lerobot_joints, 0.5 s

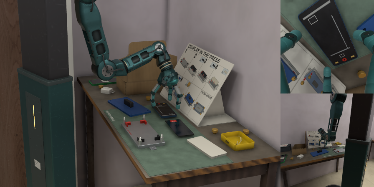R joints 17 7 103 -37 -94 -118, 405 -170 49, 0 0 -100, -4 100 0, 109, tips 0 -63 153, 54 31 153, -54 31 152. Torso joints 724. Base. Camera -915 -1381 731, 65 68 -34, 73 -68 2
{"j1.pos": 17.3, "j2.pos": 7.4, "j3.pos": 102.7, "j4.pos": -37.3, "j5.pos": -93.6, "j6.pos": -117.5, "grip.pos": 74, "thumb_x.pos": 0.0, "thumb_y.pos": -62.8, "thumb_z.pos": 152.7, "index_x.pos": 54.4, "index_y.pos": 31.4, "index_z.pos": 152.8, "middle_x.pos": -54.2, "middle_y.pos": 31.3, "middle_z.pos": 152.5, "t1.pos": 723.7, "forward.pos": 0.0, "left.pos": 0.0, "turn_left.pos": 0.0}

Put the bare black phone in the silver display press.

{"j1.pos": 17.2, "j2.pos": 6.5, "j3.pos": 97.8, "j4.pos": -37.3, "j5.pos": -88.8, "j6.pos": -113.8, "grip.pos": 74, "thumb_x.pos": 0.0, "thumb_y.pos": -62.9, "thumb_z.pos": 152.7, "index_x.pos": 54.5, "index_y.pos": 31.8, "index_z.pos": 152.8, "middle_x.pos": -54.3, "middle_y.pos": 31.7, "middle_z.pos": 152.5, "t1.pos": 723.7, "forward.pos": 0.0, "left.pos": 0.0, "turn_left.pos": 0.0}
